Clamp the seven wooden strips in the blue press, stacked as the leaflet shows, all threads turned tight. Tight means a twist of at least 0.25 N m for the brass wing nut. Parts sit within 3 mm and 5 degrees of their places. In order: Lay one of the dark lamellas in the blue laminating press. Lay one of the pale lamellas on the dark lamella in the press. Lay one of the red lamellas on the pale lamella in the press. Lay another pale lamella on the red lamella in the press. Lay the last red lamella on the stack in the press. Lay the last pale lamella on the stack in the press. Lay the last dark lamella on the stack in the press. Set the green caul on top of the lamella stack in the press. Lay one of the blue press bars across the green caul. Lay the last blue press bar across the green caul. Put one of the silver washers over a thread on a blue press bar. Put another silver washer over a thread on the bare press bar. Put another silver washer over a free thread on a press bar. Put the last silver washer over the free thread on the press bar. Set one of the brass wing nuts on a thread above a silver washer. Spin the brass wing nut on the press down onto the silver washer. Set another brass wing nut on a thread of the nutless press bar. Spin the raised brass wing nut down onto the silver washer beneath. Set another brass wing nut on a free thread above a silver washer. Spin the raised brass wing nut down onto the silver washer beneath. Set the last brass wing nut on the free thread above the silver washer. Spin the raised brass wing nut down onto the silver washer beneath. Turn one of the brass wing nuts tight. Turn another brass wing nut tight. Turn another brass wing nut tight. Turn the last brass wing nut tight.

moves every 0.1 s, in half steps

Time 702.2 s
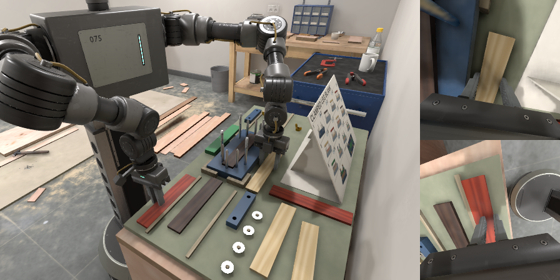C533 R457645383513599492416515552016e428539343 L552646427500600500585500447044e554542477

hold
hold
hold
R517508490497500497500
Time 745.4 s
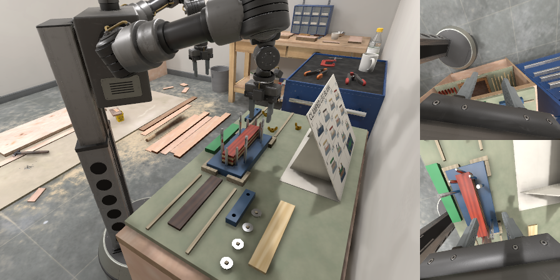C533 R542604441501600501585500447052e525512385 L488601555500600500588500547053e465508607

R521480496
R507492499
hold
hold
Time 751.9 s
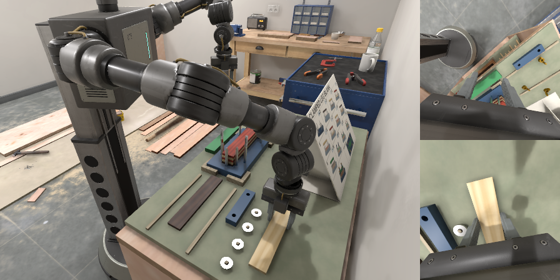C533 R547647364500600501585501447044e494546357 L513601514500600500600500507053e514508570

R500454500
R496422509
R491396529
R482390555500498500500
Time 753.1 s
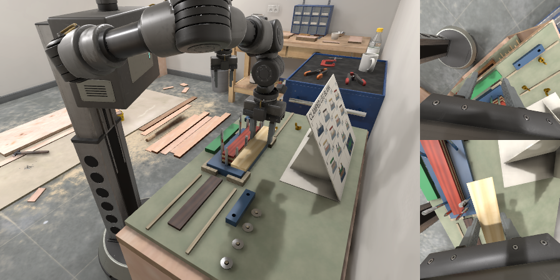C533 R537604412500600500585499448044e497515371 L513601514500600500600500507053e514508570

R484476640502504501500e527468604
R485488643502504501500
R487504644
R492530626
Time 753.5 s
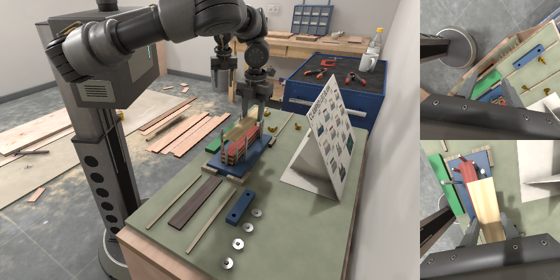C533 R534602441500600500584500445044e502511392 L513601514500600500600500507053e514508570

R499558599500498500500
R502568564
R503560529
R503538508
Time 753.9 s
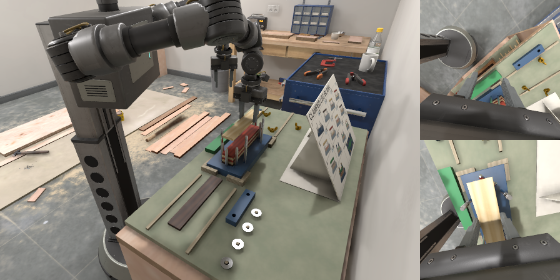C533 R534613456500600500584500446044e506520406 L513601514500600500600500507053e514508570

R500518500
hold
hold
hold
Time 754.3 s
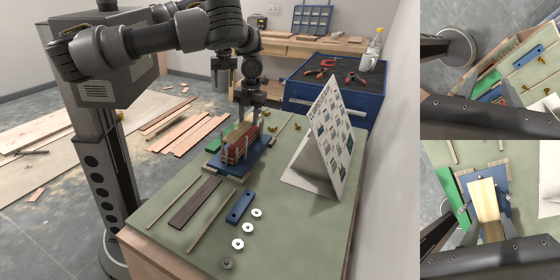C533 R534616456500600500584500446044e507522406 L513601514500600500600500507053e514508570

hold
hold
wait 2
R499498497
hold
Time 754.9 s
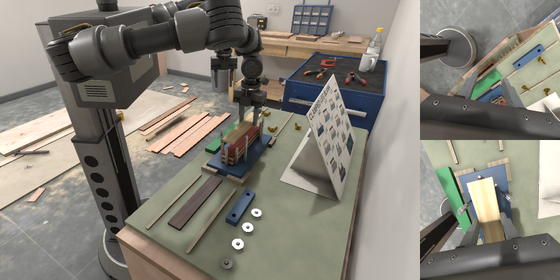C533 R534616455500600500584500446044e507522406 L513601514500600500600500507053e514508570

hold
hold
R499510502500498500500
R498522504
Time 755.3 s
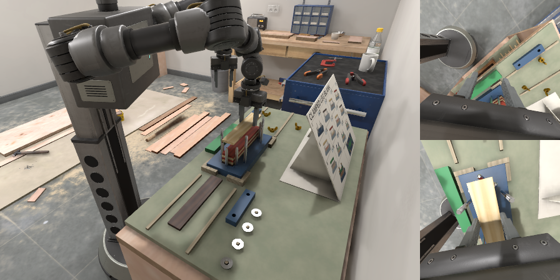C533 R534617455500600500585500447044e507522406 L513601514500600500600500507053e514508570

R497530501
R498530499
R500538500
R500548500
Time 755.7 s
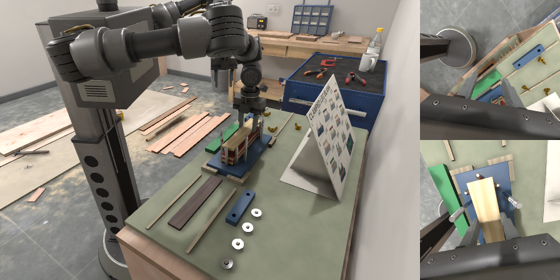C533 R534624456500600500585500447044e507527407 L513601514500600500600500507053e514508570

R500540500
R500524500
hold
hold
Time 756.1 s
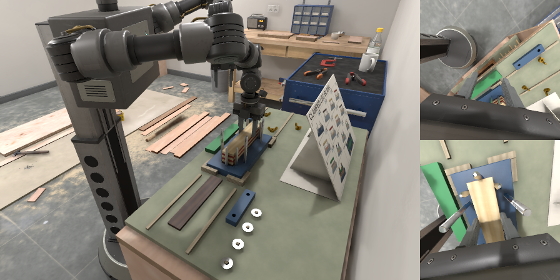C533 R534628456500600501585500447044e508531407 L513601514500600500600500507053e514508570

R499502497498500499511
hold
hold
hold
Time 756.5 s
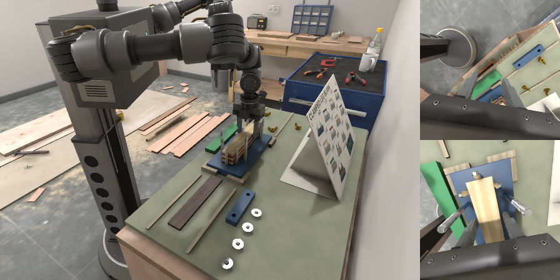C533 R534628455500600500585500447055e508531407 L513601514500600500600500507053e514508570

R498494499
R495464496
R490430487500500500497
R476410458
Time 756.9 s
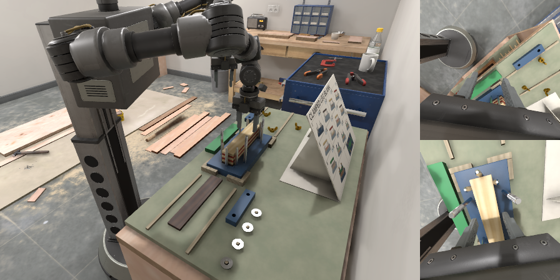C533 R533620454501600500585499447052e507526405 L513601514500600500600500507053e514508570

R456410428e477426413
R440426402e469434390
R432448390e462450381
R426480384
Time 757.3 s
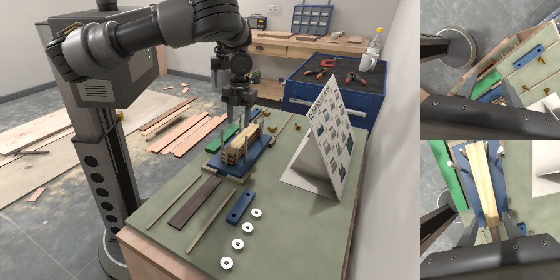C533 R521606435501600500585499447052e502514385 L513601514500600500600500507053e514508570

R422504384
R422530388
R423550391
R427570399
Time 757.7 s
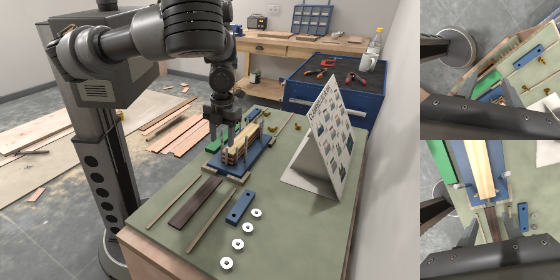C533 R506613413501600500585499447052e493516362 L513601514500600500600500507053e514508570

R433582410e461560420
R446594426e468568435
R458598444499502502500e475574449
R475582466e486566471
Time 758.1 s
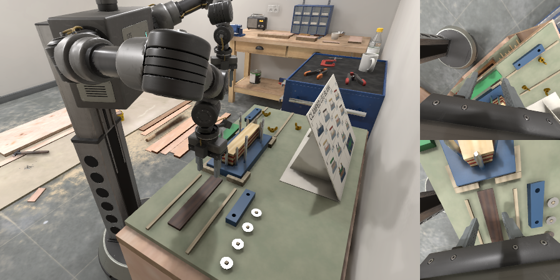C533 R496629400500600500585500447052e486530348 L513601514500600500600500507053e514508570

R489556485e497544490
R497526497
R499508502
hold
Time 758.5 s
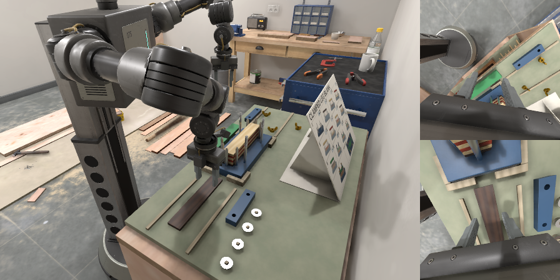C533 R495637398500600500584500446052e486536347 L513601514500600500600500507053e514508570

hold
hold
R494510493
R489522489501500498500
R488532487
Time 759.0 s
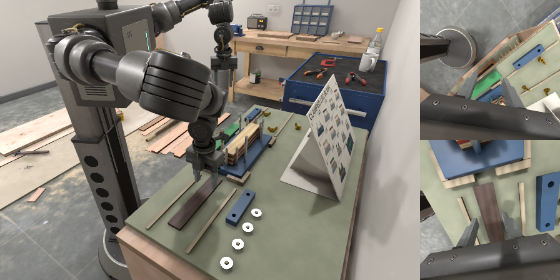C533 R494640396500600500584500446052e485538346 L513601514500600500600500507053e514508570

R492534488
R495534491
R499528497
R500518500
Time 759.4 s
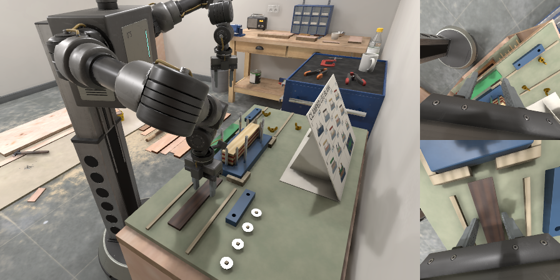C533 R493646395500600500584500446052e484543344 L513601514500600500600500507053e514508570

R502508501500500500460
R500502500502500501460
R500500500502500501460
hold
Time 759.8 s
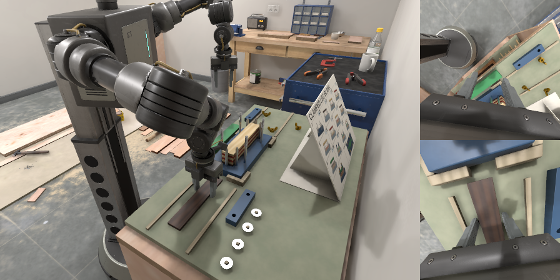C533 R493647395500600501584500446052e483544344 L513601514500600500600500507053e514508570

hold
hold
R499500502498500499490
R497500501500500500490
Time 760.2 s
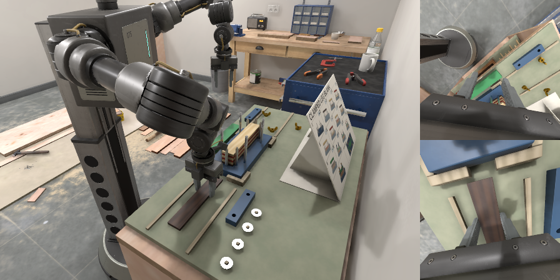C533 R493647395500600500584500446044e483544344 L513601514500600500600500507053e514508570

R498494499500498500490
R500470500
R502438501
R503404503e496424500
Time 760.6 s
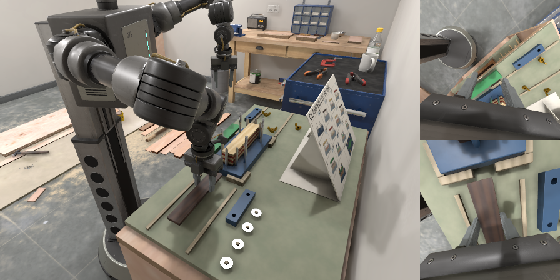C533 R493639395501600501585500447044e483540344 L513601513500600500600500507053e514508570

R507384509e496406509
R519372527e503396525
R534374548499502502500e515398543
R550394572e532414569
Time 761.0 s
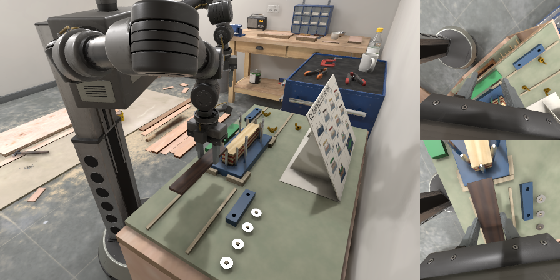C533 R496617400501600501584500446044e483520347 L513600514500600500600500507053e514508570

R564414593
R573438607
R578454616
R579472619
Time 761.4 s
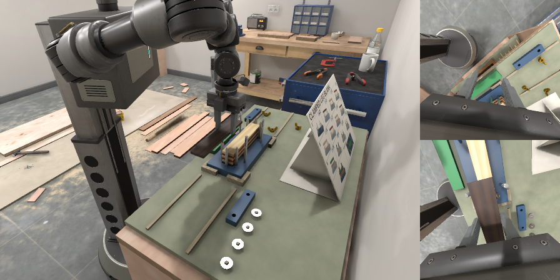C533 R513602423499600500584501446044e493510367 L513601514500600500600500507053e514508570

R579484619e547492623
R579500619e543504628
R578518616e538518630
R569544601
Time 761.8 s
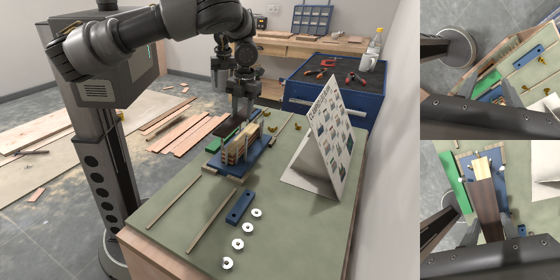C533 R526602444499600500584501446044e502510392 L513601514500600500600500507053e514508570

R556564581
R532566548
R514552519
R504530500501498498500
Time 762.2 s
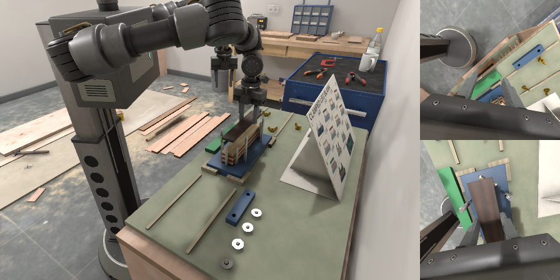C533 R534615456500600500584500446044e506520406 L513601514500600500600500507053e514508570

hold
hold
hold
hold
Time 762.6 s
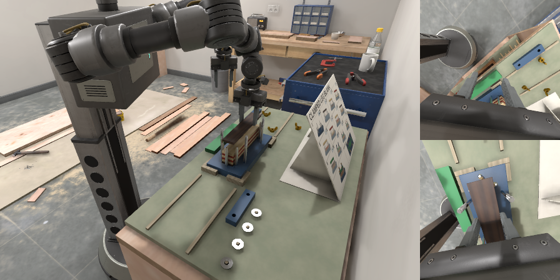C533 R534615455500600500585500447044e506521406 L513601514500600500600500507053e514508570

hold
hold
R499510502498502499500
R500520504
R500528506
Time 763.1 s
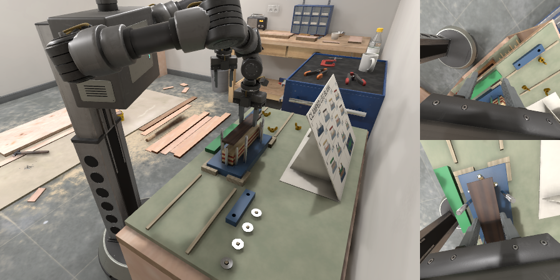C533 R534617456500600500584500446044e507522407 L513601514500600500600500507053e514508570

R499526502
R498532499
R499534497
R500528500
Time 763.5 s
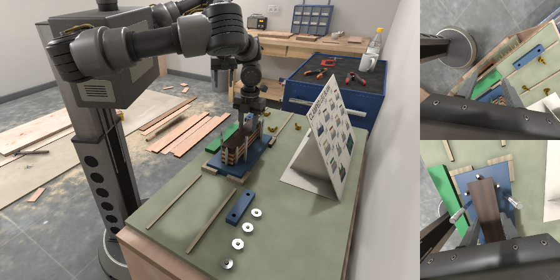C533 R534624456500600500584500446044e507527408 L513601514500600500600500507053e514508570

R500516500
R500506500
hold
hold
